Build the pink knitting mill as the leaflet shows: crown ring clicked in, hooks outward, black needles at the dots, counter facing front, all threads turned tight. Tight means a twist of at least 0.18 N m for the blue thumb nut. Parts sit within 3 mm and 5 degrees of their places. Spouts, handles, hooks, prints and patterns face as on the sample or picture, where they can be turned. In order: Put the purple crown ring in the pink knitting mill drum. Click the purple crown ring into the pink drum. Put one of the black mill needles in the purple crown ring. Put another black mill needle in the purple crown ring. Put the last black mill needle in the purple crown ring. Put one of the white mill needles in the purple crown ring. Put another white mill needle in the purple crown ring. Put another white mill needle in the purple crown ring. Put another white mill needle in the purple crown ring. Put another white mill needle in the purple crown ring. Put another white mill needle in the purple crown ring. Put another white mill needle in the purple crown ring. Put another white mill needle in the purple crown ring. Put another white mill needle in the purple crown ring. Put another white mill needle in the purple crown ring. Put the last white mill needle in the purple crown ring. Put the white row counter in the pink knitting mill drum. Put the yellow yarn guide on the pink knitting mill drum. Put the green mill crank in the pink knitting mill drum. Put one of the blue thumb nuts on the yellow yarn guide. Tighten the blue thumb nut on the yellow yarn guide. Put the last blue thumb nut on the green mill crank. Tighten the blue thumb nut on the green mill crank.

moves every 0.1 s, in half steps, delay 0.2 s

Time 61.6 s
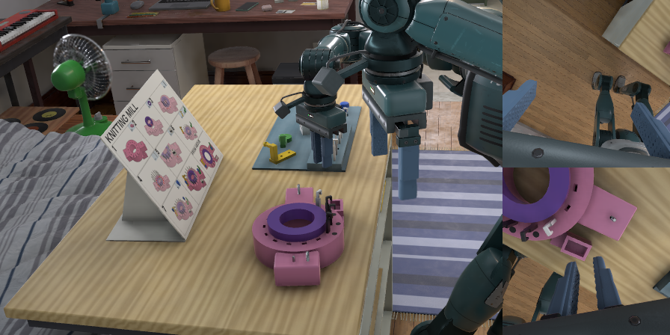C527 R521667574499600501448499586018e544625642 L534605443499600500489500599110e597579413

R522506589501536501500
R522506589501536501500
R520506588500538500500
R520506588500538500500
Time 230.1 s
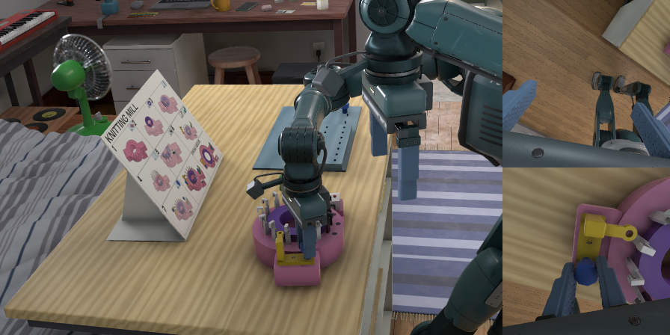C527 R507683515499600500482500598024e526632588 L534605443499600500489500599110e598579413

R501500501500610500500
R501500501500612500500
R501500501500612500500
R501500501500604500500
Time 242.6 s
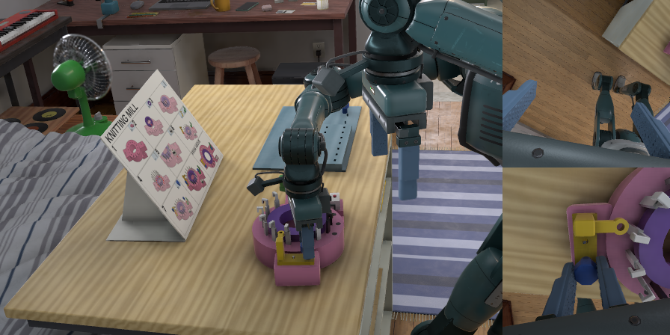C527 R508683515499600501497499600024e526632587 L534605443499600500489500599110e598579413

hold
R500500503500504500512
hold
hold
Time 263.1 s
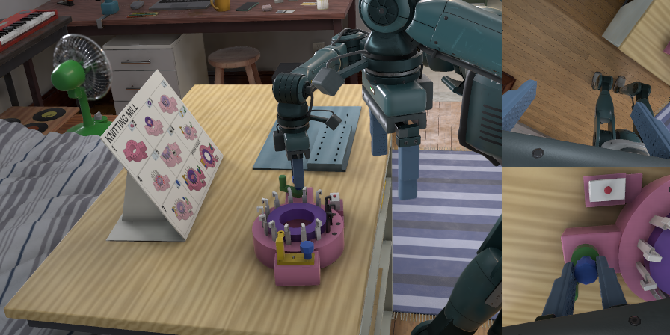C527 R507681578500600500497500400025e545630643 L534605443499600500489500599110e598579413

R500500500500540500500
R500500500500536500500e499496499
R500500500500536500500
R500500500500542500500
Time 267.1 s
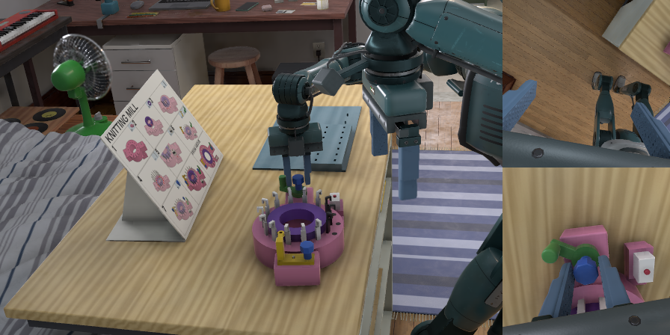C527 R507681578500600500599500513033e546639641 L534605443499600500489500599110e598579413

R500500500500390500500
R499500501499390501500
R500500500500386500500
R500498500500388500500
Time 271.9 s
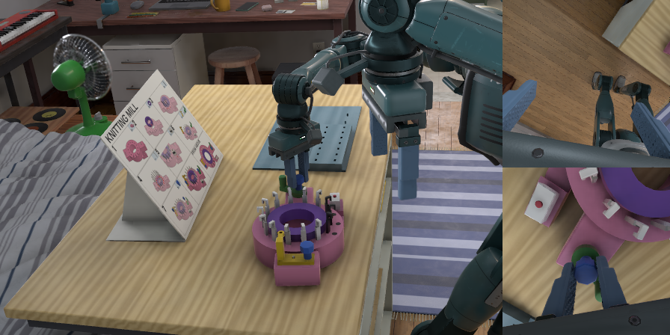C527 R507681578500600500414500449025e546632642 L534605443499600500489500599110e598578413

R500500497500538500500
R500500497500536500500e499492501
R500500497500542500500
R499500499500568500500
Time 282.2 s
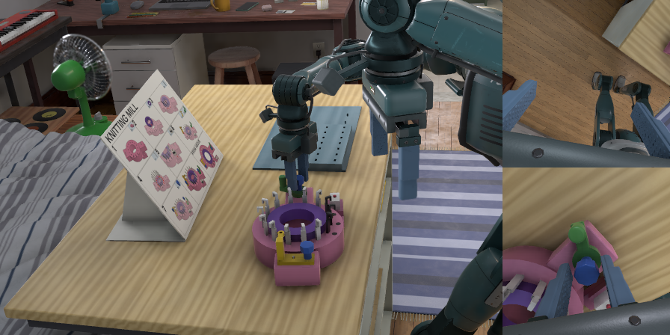C527 R507682578500600500549500587034e546636641 L534605443499600500489500599110e598579413

R500500500500388500500e499488501
R500500500500388500500
R500500500500388500500
R500500500500388500500
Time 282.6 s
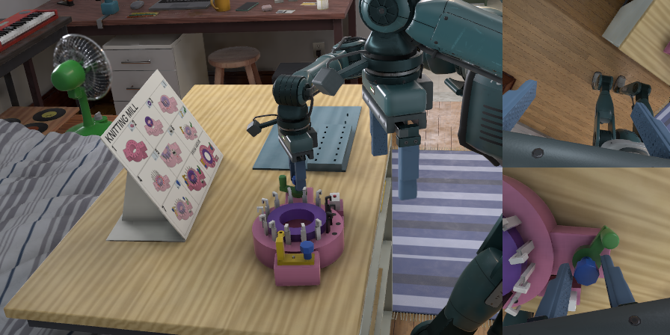C527 R507682578500600500468500595034e546635642 L534605443499600500489500599110e598579413

R500500500500390500500
R500500500500388500500
R500500500500386500500
R500500500500390500500
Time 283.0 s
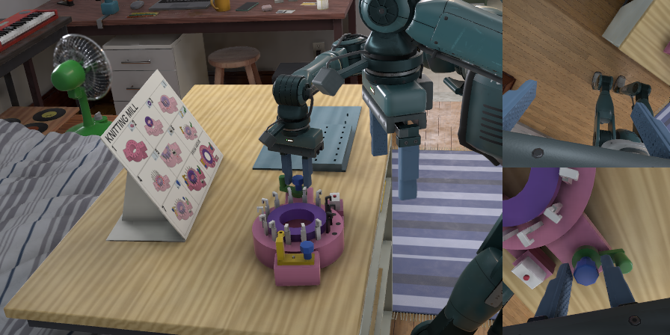C527 R507682578500600500404500529034e546633642 L534605443499600500489500599110e598579413

R500500500500390500500
R500500500500388500500e499488501
R500500500500388500500
R500500500500390500500
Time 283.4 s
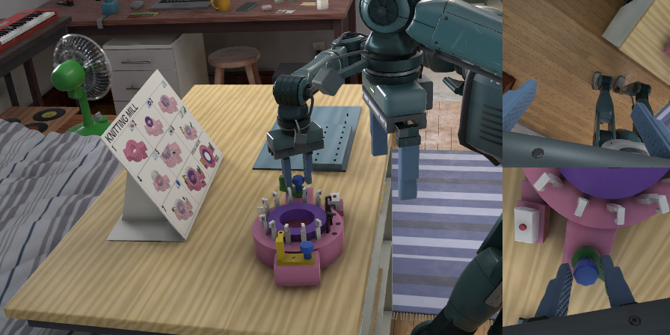C527 R507682578500600500409500458034e546632642 L534605443499600500489500599110e598579413

R500500500500388500500
R500500500500388500500
R500500500500388500500
R500500500500388500500
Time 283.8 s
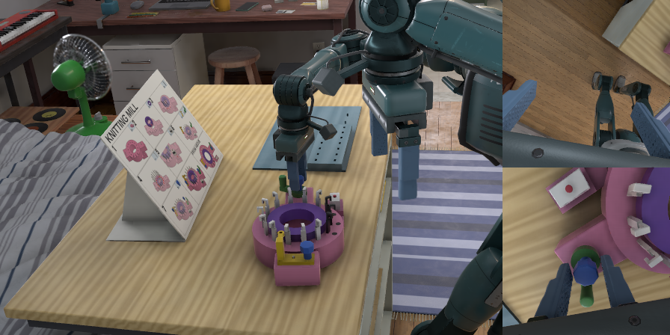C527 R507682578499600500480500402034e546630643 L534605443499600500489500599110e598579413

R500500500500396500500
R500500500500434500500
R500500500501476501500
hold
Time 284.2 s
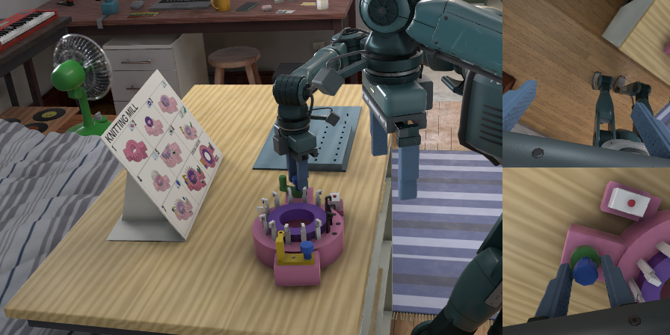C527 R507682578500600500549500413034e546630643 L534605443499600500489500599110e598579413

hold
R500500500500500500486
hold
hold
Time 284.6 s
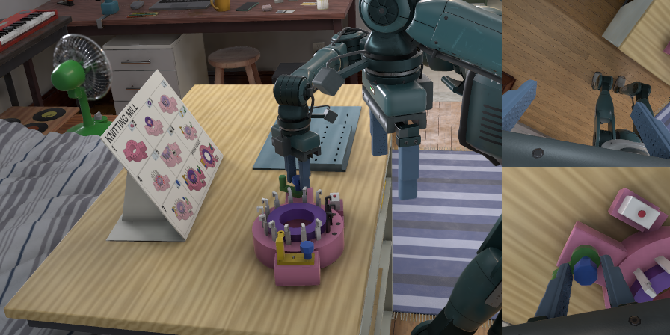C527 R507682578499600500558501419034e545630643 L534605443499600500489500599110e598579413

hold
hold
hold
R500500500499500499493
R500500500499500499504
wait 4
R500500500499548499500
R500500500499594499500e499496499
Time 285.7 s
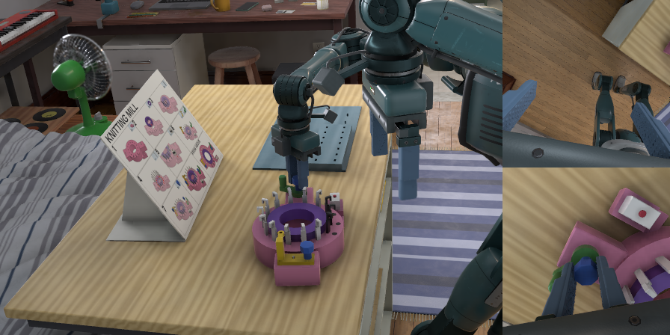C527 R507682578499600500558501419025e545630643 L534605443499600500489500599110e598579413

R500500500499610499500
R500500500499606499500
R500500500499580499500
R500500500499554499500
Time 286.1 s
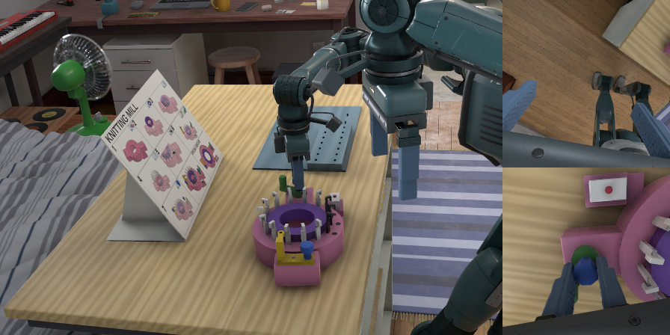C527 R507682578500600501498501400025e545629643 L534605443499600500489500599110e598579413

R500500500500540500500
R500500500500538500500
R500500500500538500500
R500500500500540500500
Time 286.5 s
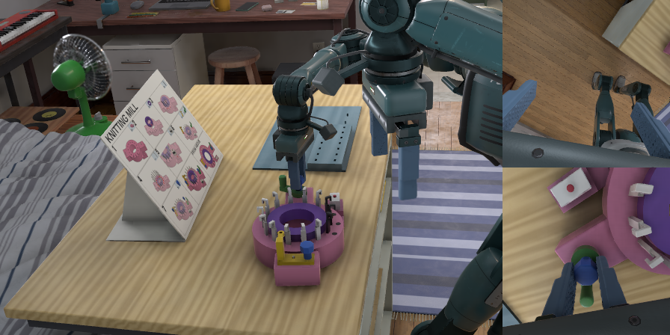C527 R507682578500600501458501409025e545630642 L534605443499600500489500599110e598579413

R500500500499566501500
R500500500499596501500
R500500500499608501500
R500500500499612501500
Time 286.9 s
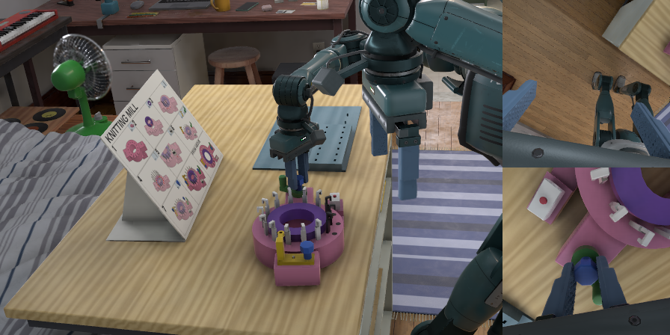C527 R507682578500600501424500435025e545631642 L534605443499600500489500599110e598579413

R499500499499612501500
R499500499499606501500
R500500500499582501500
R500500500499552501500
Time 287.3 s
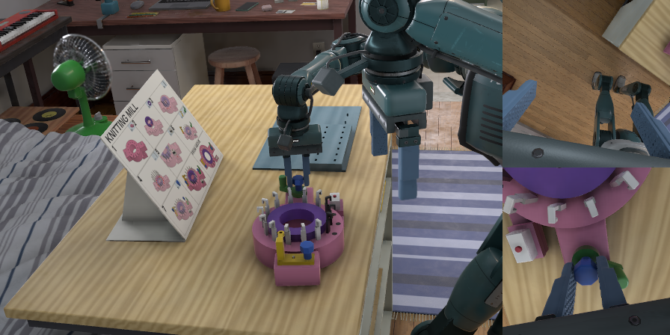C527 R507682578500600500402500522025e546633642 L534605443499600500489500599110e598579413

R500500500500540500500
R499500499500538500500
R499500499500536500500e500494503
R500500500500540500500
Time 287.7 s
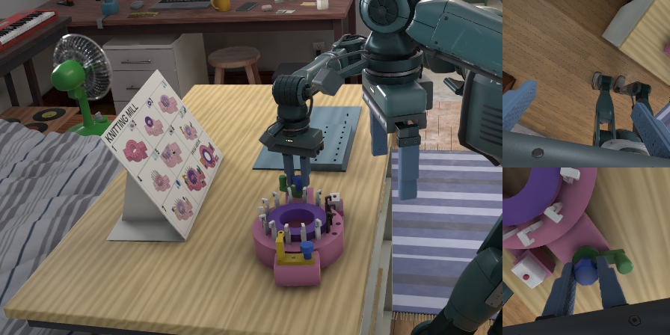C527 R507682578500600500414500552025e546634642 L534605443499600500489500599110e598579413

R500500500500568500500
R500500500500596500500
R499500499500608500500
R499500499501610501500
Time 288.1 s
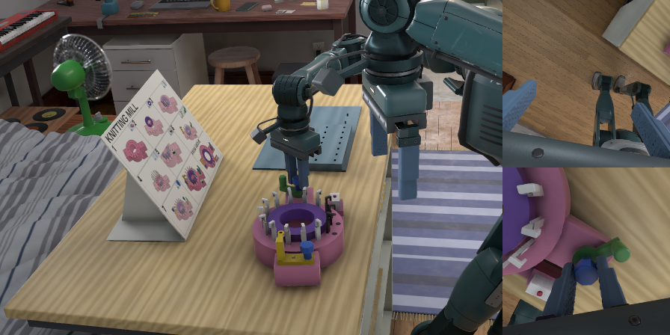C527 R507682578500600500453500588025e546634642 L534605443499600500489500599110e598579413

R500500500501612501500
R500500500500614500500
R500500500500612500500
R500500500500610500500
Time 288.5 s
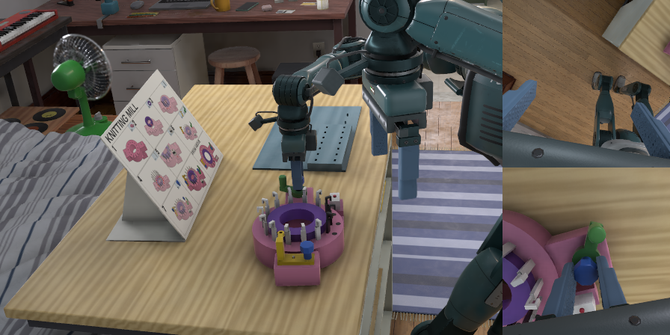C527 R507682578500600500523500597025e546635642 L534605443499600500489500599110e598579413

R500500500500610500500
R500500500500612500500
R500500500500614500500
R500500500500604500500e500500500
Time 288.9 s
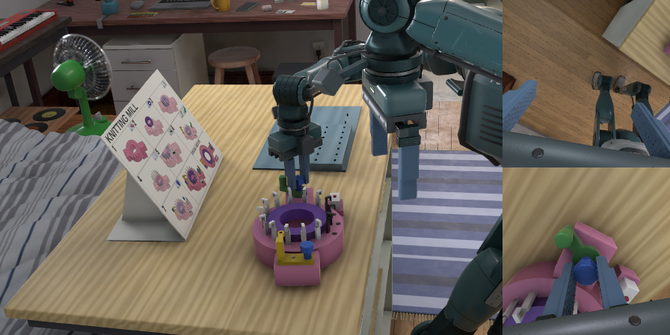C527 R507682578500600500587500549025e546637641 L534605443499600500489500599110e598579413

R500500500500564500500
hold
R500500500500504500500
hold
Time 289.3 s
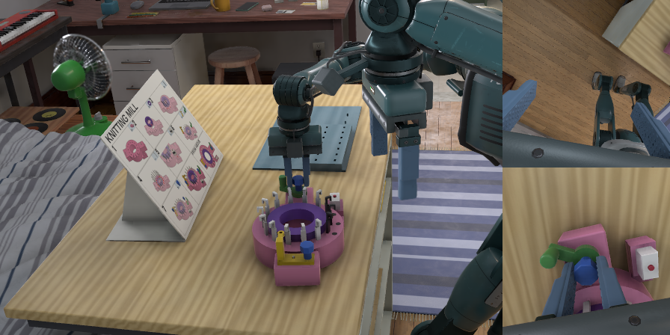C527 R507682578500600500600500490025e546638641 L534605443499600500489500599110e598579413

R500500500500494500510
R500500500500456500500
R500500500500416500500
R500500500500398500500
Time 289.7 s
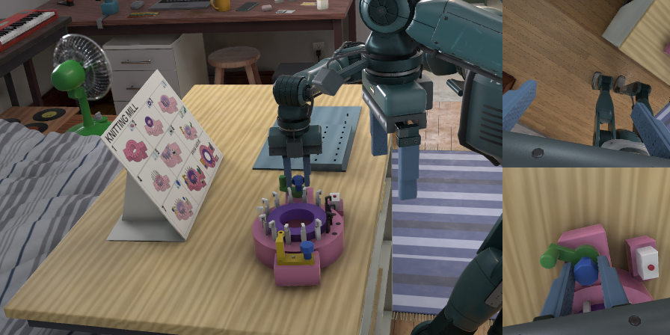C527 R507682578500600500600500503034e546638641 L534605443499600500489500599110e598579413

R500500500500396500500
R500500500500394500500
R500500500500394500500
R500500500500394500500
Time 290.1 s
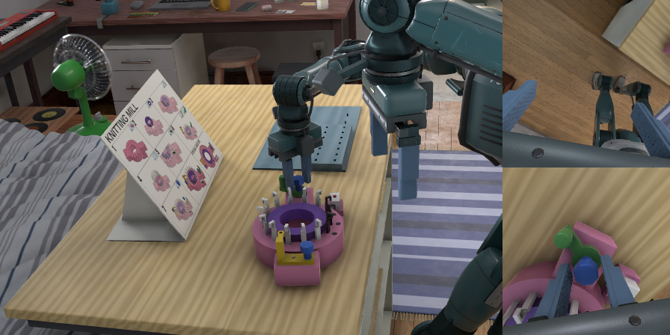C527 R507682578500600500570500572035e546637641 L534605443499600500489500599110e598579413

R500500500500394500500
R500500500500394500500
R500500500500394500500
R500500500500396500500
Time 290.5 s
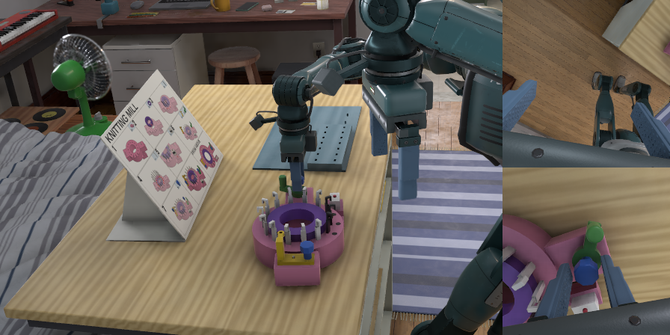C527 R507682578500600500508500600035e546636642 L534605443499600500489500599110e598579413

R500500500500404500500
R500500500500436500500
hold
hold
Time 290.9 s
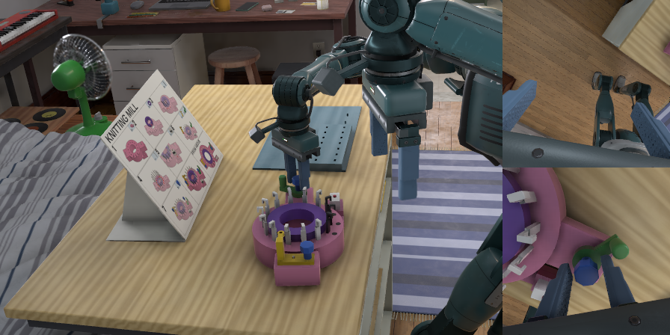C527 R507682578500600500440500580035e546635642 L534605443499600500489500599110e598579413

hold
R500500500499500501486
hold
R500500500500500500500
hold
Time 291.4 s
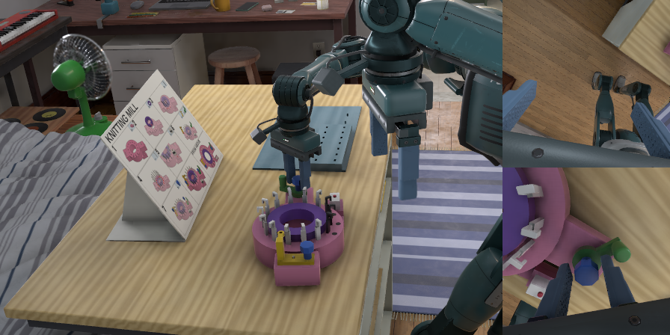C527 R507682578500600500437500577032e546635642 L534605443499600500489500599110e598579413

R500500500500500500493
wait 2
R500500500500544500500e499496499
R500500500500588500500
R500500500500606500500
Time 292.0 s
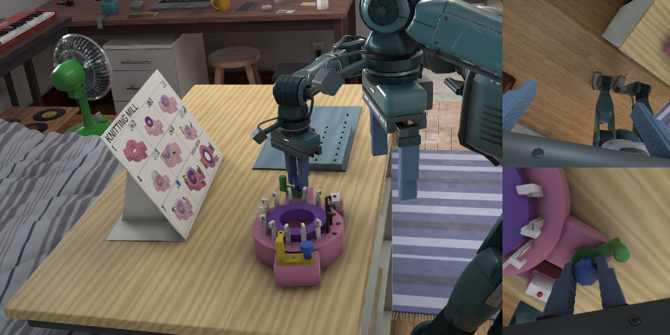C527 R507682578500600500439500579024e546635642 L534605443499600500489500599110e598579413

R500500500500600500500
R500500500500486500500
hold
hold
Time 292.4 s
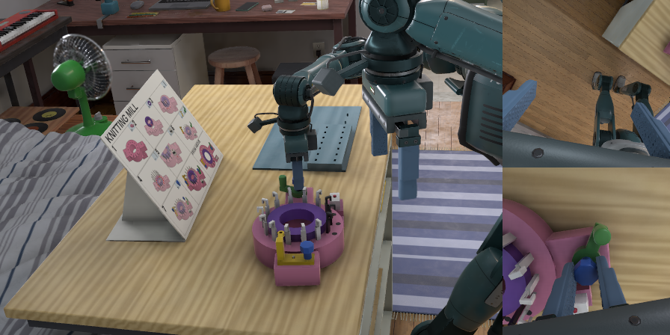C527 R507682578500600500500500600024e546635642 L534605443499600500489500599110e598578413

hold
hold
R500500500500518500490
R500500500500534500500
R500500500500528500500
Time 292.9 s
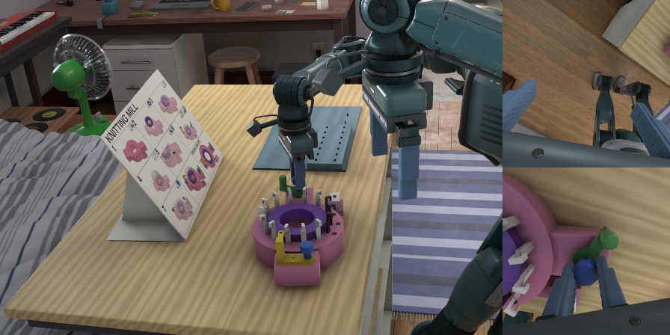C527 R507682578500600500477500597024e546635642 L534605443499600500489500599110e598578413

hold
hold
hold
hold
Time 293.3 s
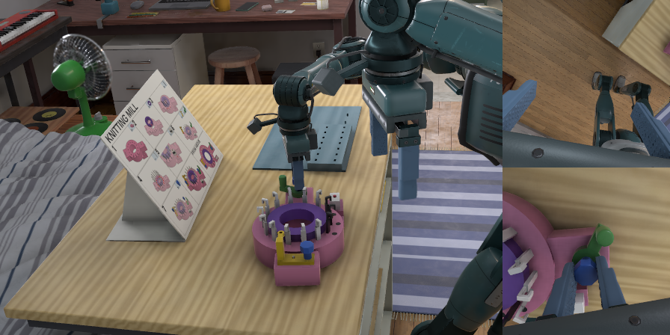C527 R507682578500600500493500600023e546635642 L534605443499600500489500599110e598578413

R500500500500510500500
R500500500500516500500
R500500500500512500500
R500500500500506500500
hold
